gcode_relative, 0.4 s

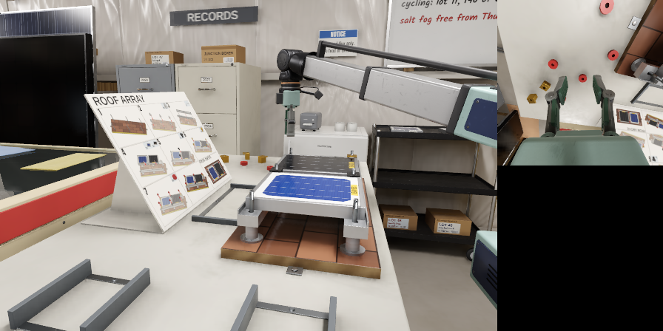R 683 589 1014, 0 0 -100, -98 -22 0, 44. Base. Camera -477 494 1157, 96 19 -22, 20 -98 0

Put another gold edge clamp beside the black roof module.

G91 G1 X52.0 Y56.0 Z-33.5 A0.2 B-0.1 C-21.9 S44.4
